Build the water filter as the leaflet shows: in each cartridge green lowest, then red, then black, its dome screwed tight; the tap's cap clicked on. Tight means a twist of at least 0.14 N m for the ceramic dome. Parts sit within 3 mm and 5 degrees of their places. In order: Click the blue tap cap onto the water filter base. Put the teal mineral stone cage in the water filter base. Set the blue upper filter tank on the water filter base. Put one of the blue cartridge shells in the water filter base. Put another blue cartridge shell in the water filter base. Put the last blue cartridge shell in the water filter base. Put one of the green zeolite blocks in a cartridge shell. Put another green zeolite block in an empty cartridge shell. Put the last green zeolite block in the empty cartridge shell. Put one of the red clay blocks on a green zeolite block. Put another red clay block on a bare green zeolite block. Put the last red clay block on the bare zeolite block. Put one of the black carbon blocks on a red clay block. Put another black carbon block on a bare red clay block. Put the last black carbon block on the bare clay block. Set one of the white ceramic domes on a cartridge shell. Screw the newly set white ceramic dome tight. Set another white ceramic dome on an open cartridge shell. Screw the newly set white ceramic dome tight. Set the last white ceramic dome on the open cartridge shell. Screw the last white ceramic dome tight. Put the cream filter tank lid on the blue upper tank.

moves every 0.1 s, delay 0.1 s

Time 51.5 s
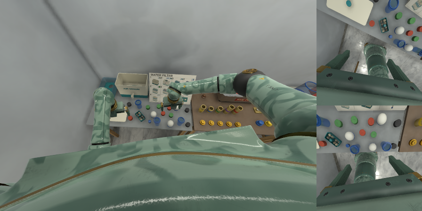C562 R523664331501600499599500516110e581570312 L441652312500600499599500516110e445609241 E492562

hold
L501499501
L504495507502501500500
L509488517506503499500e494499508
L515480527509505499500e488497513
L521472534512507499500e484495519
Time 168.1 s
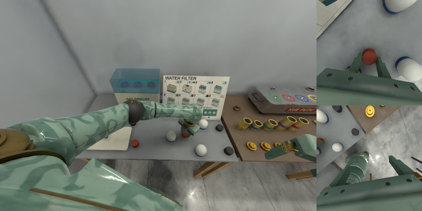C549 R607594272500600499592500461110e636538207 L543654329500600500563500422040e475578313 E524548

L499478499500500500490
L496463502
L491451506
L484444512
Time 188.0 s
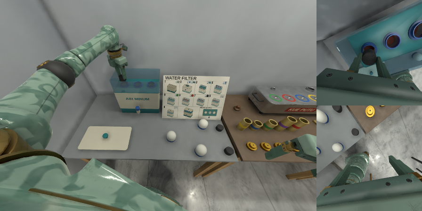C549 R607593272500600499592500461110e637538206 L443593391500600499581500441040e418546324 E524548

hold
hold
hold
L500503500
L500508500
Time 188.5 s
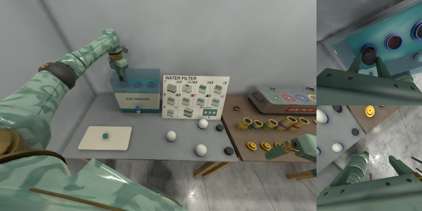C549 R607593272500600499592500461110e637538206 L443595392500600500581500441040e417548324 E524548

L500511500
L500512500
L500511500
L500511500
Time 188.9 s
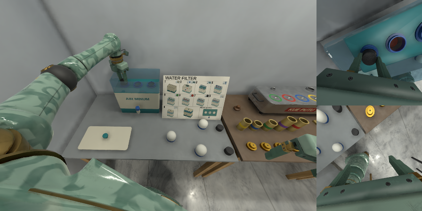C549 R607593272500600499592500461110e637538206 L443600392500600500581500441040e418550324 E524548

hold
L500502499
hold
hold
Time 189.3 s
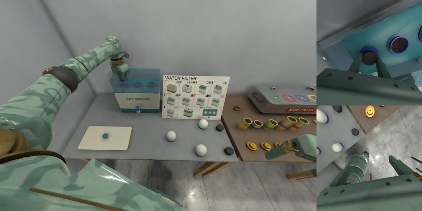C549 R607593272500600499592500461110e636538206 L443603392500600500581500441040e418551324 E524548

L499499500500500500516
hold
L500499500
hold
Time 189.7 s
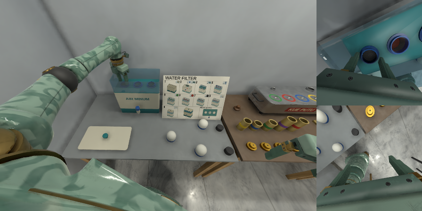C549 R607593272500600499592500461110e637538206 L443602392500600500581500441056e418551324 E524548

L500497499
L500485499
L502471498500498499500
L512459493500497499500
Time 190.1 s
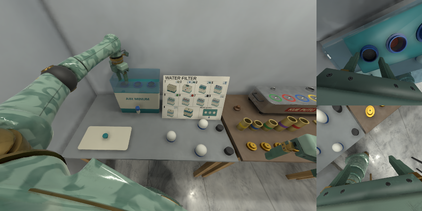C549 R607593272500600499592500461110e637538206 L443599392500600500581500441056e418550324 E524548

L523455486500496500500
L535459478500495501500
L545468472500494500500
L552478469499494500500
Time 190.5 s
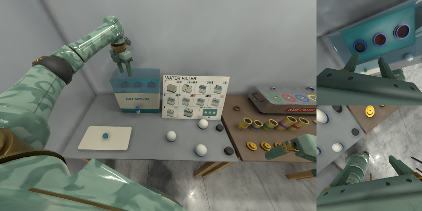C549 R607593272500600499592500461110e637538207 L454582386500600501585501447056e417543325 E524548

L554484467499494500500
L555488467499493500500
L555489467499493499500
L556492466499493499500
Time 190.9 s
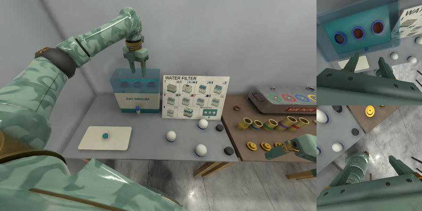C549 R607593272500600499592500461110e636538207 L477575373499600501589501455056e422538327 E524548

L556496466499493499500
L555505467499493500500
L553515468499493500500
L549526471500493499500
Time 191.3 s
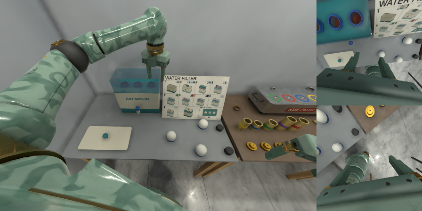C549 R607593272500600499592500461110e636538207 L500576360499600500594501465056e434534330 E524548

L545536473500493499500e530522501
L538545477500493499500
L533550480500493499500
L530554482500494499500
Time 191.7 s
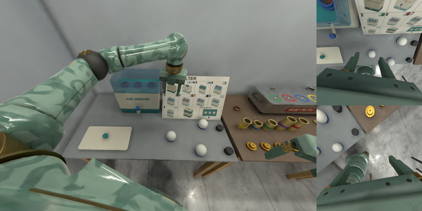C549 R607594272500600499592500461110e636538207 L518592350500600500597500475056e447541331 E524548

L529555483500494499500
L529555484500494500500
L528554484500494500500
L527552485500495499500
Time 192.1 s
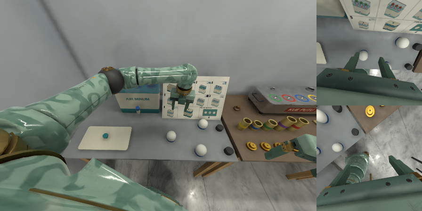C549 R607594272500600499592500461110e636538207 L530614343499600500599501483056e459553328 E524548

L524549486500495499500
L519540488
L513528492501498499500
L507515496
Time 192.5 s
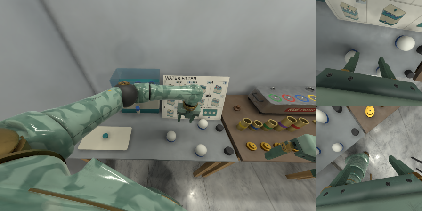C549 R607594272500600499592500461110e636538207 L540633337500600499599500489056e470564322 E524548

hold
hold
hold
hold
hold
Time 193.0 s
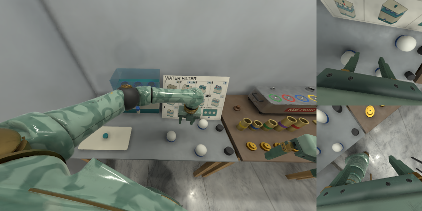C549 R607594272500600499592500461110e636538207 L541635337500600500599500490056e472566321 E524548

B502495500
B507486500
B512476501
B516468501
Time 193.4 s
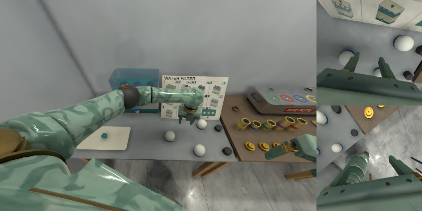C549 R608593272500600499592500461110e636538207 L542635337501600500599499490056e471567321 E524548

B519460501
B523454501
B525450502
B526448502
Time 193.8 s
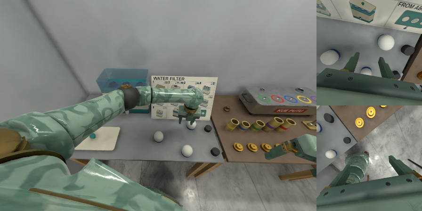C549 R607593272500600499592500461110e634538207 L541635337501600500599499490056e469567321 E524548

B526448502
B525449501
B522453501
B520459501
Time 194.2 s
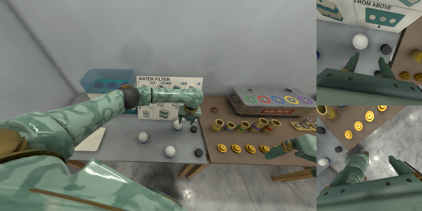C549 R607594272500600499592500461110e633538206 L541635337500600500599500490056e469566320 E524548

B517466501
L498500500500500500500 B513474501
B508484501
hold
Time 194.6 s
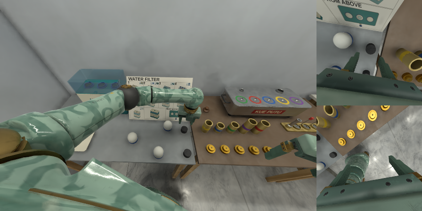C549 R607594272500600499592500461110e635538206 L541635337500600500599500490056e470566320 E524548

hold
L498500500 B500500500
L499508499
L500517499
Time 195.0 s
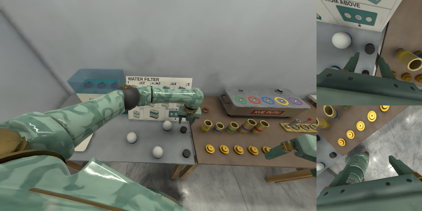C549 R607593272500600499592500461110e637538207 L541636337500600500599500490056e472567321 E524548

L499523499
L498524499
L499525500
L500525500
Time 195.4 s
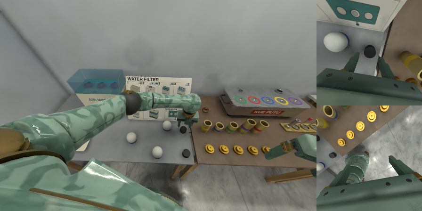C549 R607594272500600499592500461110e637538207 L541645337500600500599500490056e473571318 E524548

L501521500
L500516500
L499509500
hold
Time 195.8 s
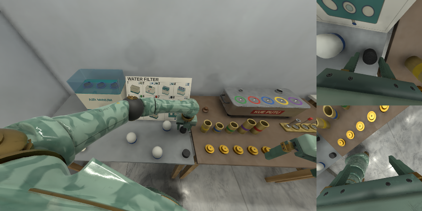C549 R607594272500600499592500461110e636538207 L541653337500600500599500490056e476575315 E524548

hold
hold
L500499500500500500460
L500499500500500500460
L500499499500500500460
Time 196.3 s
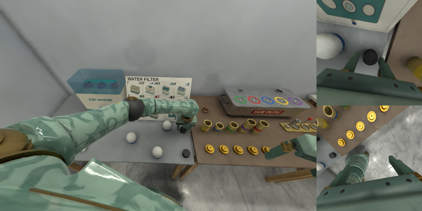C549 R607594272500600499592500461110e636538207 L540654337500600500599500490048e476575314 E524548

L500499499500500500490
L499492500500500500490
L497479501500500500490
L490465505
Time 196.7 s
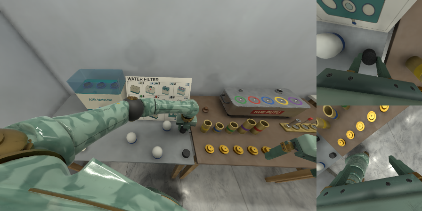C549 R607594272500600499592500461110e636538207 L540653337500600500599500490040e475575315 E524548

L478456510
L467452515
L460453519
L456456520
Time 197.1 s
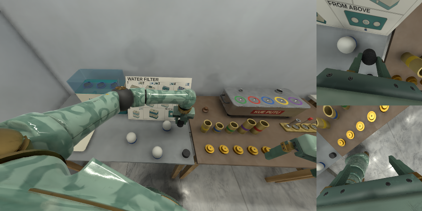C549 R607594272500600499592500461110e636538207 L533636340501600501599500490040e463568322 E524548

L454458521
L453459522
L453460522
L453460522
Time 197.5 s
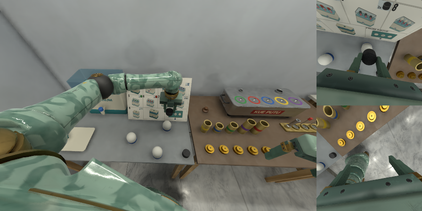C549 R607594272500600499592500461110e636538207 L514619349501600500599500490040e445558328 E524548

L452459522
L452460522
L452460523
L453460522500500500500
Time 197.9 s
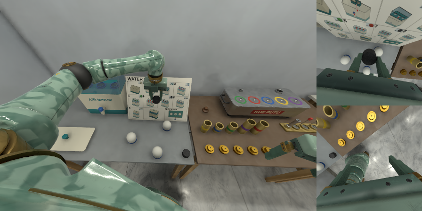C549 R607594272500600499592500461110e636538207 L494602357500600500599500490040e428548328 E524548

L453459522
L453459522
L453459523
L453460522
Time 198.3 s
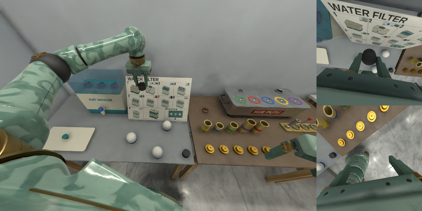C549 R607594272500600499592500461110e637538207 L475586366501600500599499490040e416540324 E524548

L453460522
L453461522
L453460522
L453463522
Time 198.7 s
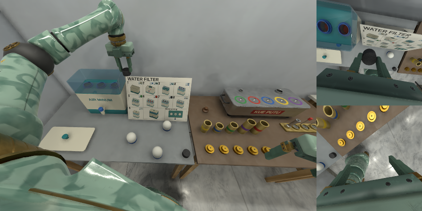C549 R607594272500600499592500461110e637538207 L455569375501600500599499490040e410532321 E524548

L451467523501501501500
L452486523
L457514521
L469541515
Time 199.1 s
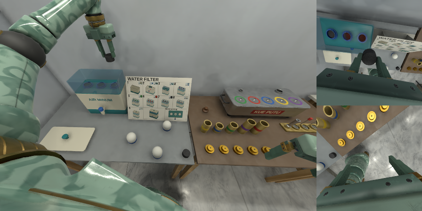C549 R607594272500600499592500461110e636538207 L435557384501600500599499489040e410526321 E524548

L483557508
L494562503
L499560501
L500551500
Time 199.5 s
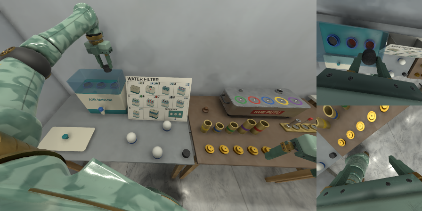C549 R607594272500600499592500461110e637538206 L426577388500600500599500489040e407536320 E524548

L500539500
L500524499
L501511499
hold
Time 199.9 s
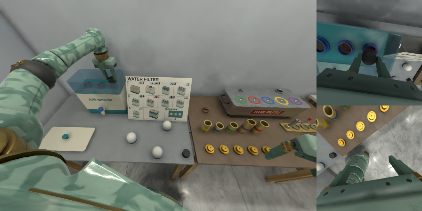C549 R607594272500600499592500461110e637538206 L426595388500600500599500489040e406544319 E524548

hold
hold
L501504500
L502509500
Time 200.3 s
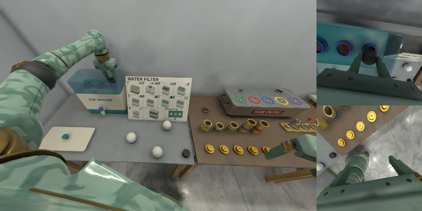C549 R607594272500600499592500461110e637538207 L427596388500600500599500489040e406544319 E524548

L501512500
L500512499
L500512499
L500510499
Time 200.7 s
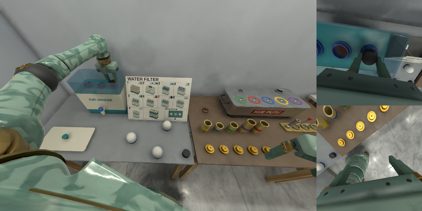C549 R607594272500600499592500461110e637538207 L427601388500600500599500489040e406546319 E524548

L500507500
L500502500
hold
hold
L500499499500500500517
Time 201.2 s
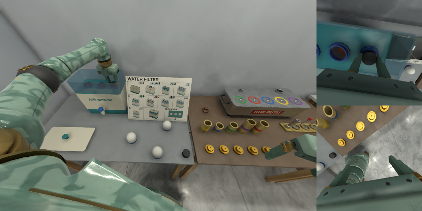C549 R607594272500600499592500461110e637538207 L427603388500600500599500489040e406547319 E524548

hold
hold
hold
L499497500
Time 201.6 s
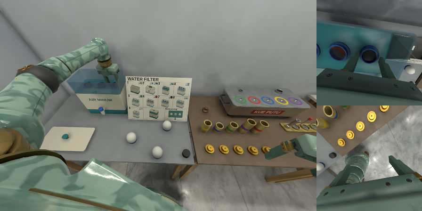C549 R607594272500600499592500461110e637538207 L427603388500600500599500489057e406547319 E524548

L499485500
L500469500
L500453499
L501443499
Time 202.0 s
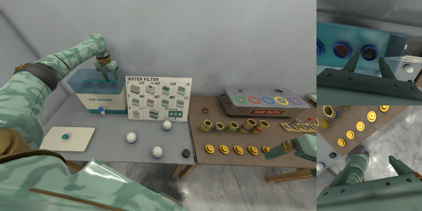C549 R607594272500600499592500461110e637538206 L427597388500600500599500489057e406545319 E524548

L502437497
L507438494500501500500
L519448483
L532466472500501500500
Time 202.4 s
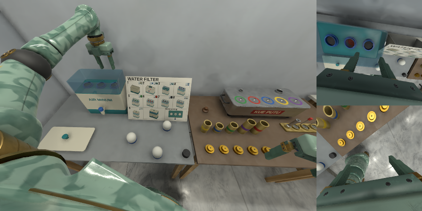C549 R607594272500600499592500461110e637538207 L428572387500600501599500488057e407535320 E524548

L541493465499501500500
L544516463499501500500
L545531462
L545536462499501500500
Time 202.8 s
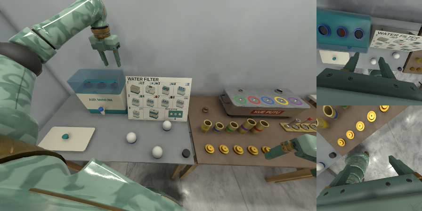C549 R607594272500600499592500461110e636538207 L444567375500600501599500487057e404532318 E524548

L544537463
L544537463499501499500
L545537463
L544537463499501499500
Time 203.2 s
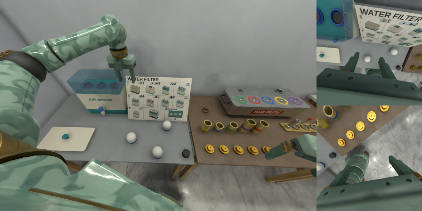C549 R607594272500600499592500461110e636538207 L462581361499600501599501486057e404537318 E524548

L544536463499501499500
L543536464499502499500
L544536464
L544536463
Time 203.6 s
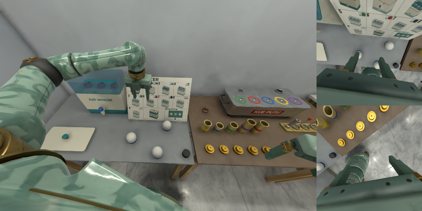C549 R607594272500600499592500461110e636538207 L481596346500600501599500484057e412544322 E524548

L543535464500501500500
L543535464
L543535464500501499500e541529503
L543535464e542529500
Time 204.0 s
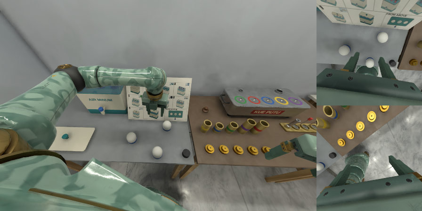C549 R607594272500600499592500461110e637538207 L499611332499600500599501483057e427552327 E524548

L543535464499501499500e545528497
L543535464e546526493
L543535464e547527489
L543535465500501499500e546527484
